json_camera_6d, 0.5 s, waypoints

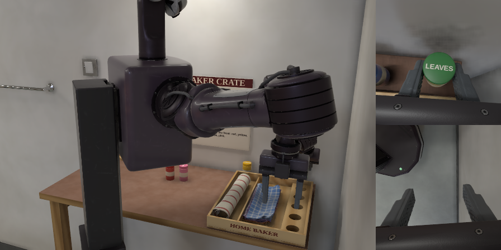R 230 186 898, -1 96 28, 94 11 -34, 66. L 476 171 1491, 23 57 79, 93 10 -34, 37. Base. Camera 672, 0 -96 -28
{"right": {"position": [0.230, 0.186, 0.898], "rotation": [0.354, -0.259, 0.899, 0.935, 0.106, -0.338], "gripper": 0.066}, "left": {"position": [0.476, 0.171, 1.491], "rotation": [0.273, -0.819, 0.505, 0.934, 0.100, -0.344], "gripper": 0.037}, "base": [0.000, 0.000, 0.000]}

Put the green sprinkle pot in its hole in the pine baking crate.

{"right": {"position": [0.229, 0.187, 0.897], "rotation": [0.354, -0.258, 0.899, 0.935, 0.105, -0.338], "gripper": 0.066}, "left": {"position": [0.456, 0.148, 1.455], "rotation": [0.382, -0.804, 0.455, 0.867, 0.140, -0.479], "gripper": 0.035}, "base": [0.000, 0.000, 0.000]}
